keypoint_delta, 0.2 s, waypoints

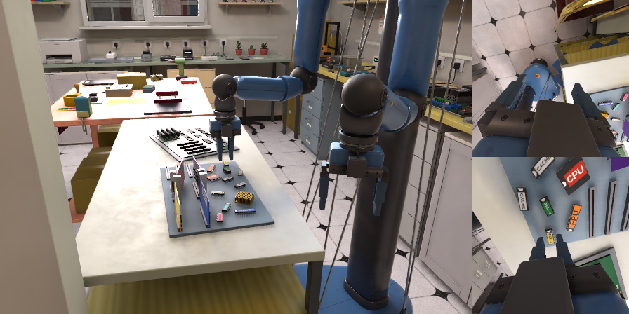R -34 435 1119, 0 100 0, -98 0 -17, 25. L 228 363 660, -1 100 -1, -98 0 22, 94. Base. Camera 477, 0 37 93, 100 0 0

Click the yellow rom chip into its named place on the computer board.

R502502500500500500500500500 L501500501 B500500500
